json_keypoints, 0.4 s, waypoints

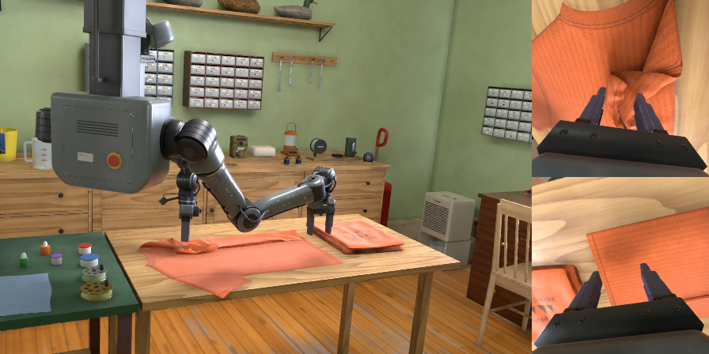R 493 -564 112, 0 0 -100, -66 75 0, 69. L 325 -97 66, -13 -5 -99, 92 37 -14, 51. Base. Camera -1396 -862 692, 94 26 -20, 28 -96 7
{"right": {"points": [493.0, -563.1, 231.6, 522.6, -597.0, 111.8, 464.1, -530.2, 111.4]}, "left": {"points": [340.7, -91.8, 184.7, 357.9, -84.2, 61.1, 293.0, -110.4, 70.6]}, "base": [0.0, 0.0, 0.000]}

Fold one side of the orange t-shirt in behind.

{"right": {"points": [493.1, -563.3, 231.2, 522.8, -597.1, 111.5, 464.6, -530.2, 111.0]}, "left": {"points": [298.3, -113.0, 176.6, 340.5, -95.4, 60.6, 278.5, -121.6, 53.8]}, "base": [-0.2, -0.1, 0.000]}
